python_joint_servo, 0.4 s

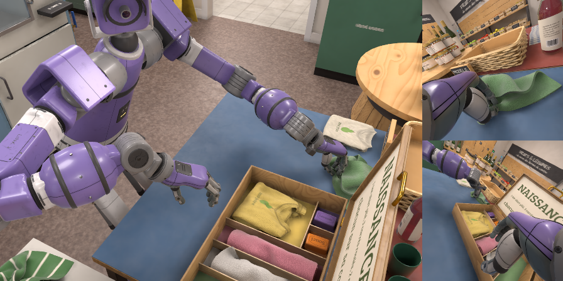R joints 71 83 -43 142 70 -54 26, 397 -191 990, 8 7 -99, 81 57 11, 52, tips 15 13 124, 21 80 125, 4 81 126, -13 81 122. L joints 74 28 -50 76 9 -72 79, 673 226 818, 21 -4 -98, -78 -61 -14, 2, tips 17 -43 121, 21 -59 125, 4 -60 125, -12 -58 122. Torso joints 415. Base. Camera 694 -704 1699, -33 67 -66, 89 45 0
right.servo_j([1.235, 1.452, -0.746, 2.478, 1.227, -0.949, 0.461])
right.gripper.move(0.052)
right.move_thumb(0.015, 0.013, 0.124)
right.move_index(0.021, 0.080, 0.125)
right.move_middle(0.004, 0.081, 0.126)
right.move_ring(-0.013, 0.081, 0.122)
left.servo_j([1.288, 0.493, -0.881, 1.324, 0.155, -1.252, 1.384])
left.gripper.move(0.002)
left.move_thumb(0.017, -0.043, 0.121)
left.move_index(0.021, -0.059, 0.125)
left.move_middle(0.004, -0.060, 0.125)
left.move_ring(-0.012, -0.058, 0.122)
torso.move(0.415)
base.move(0.000, 0.000, 0.000)

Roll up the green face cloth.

right.servo_j([1.236, 1.450, -0.746, 2.477, 1.227, -0.951, 0.460])
left.servo_j([1.293, 0.488, -0.881, 1.299, 0.165, -1.239, 1.371])
left.gripper.move(0.000)
left.move_thumb(0.020, -0.068, 0.108)
left.move_index(0.020, -0.039, 0.117)
left.move_middle(0.004, -0.049, 0.121)
left.move_ring(-0.012, -0.055, 0.122)
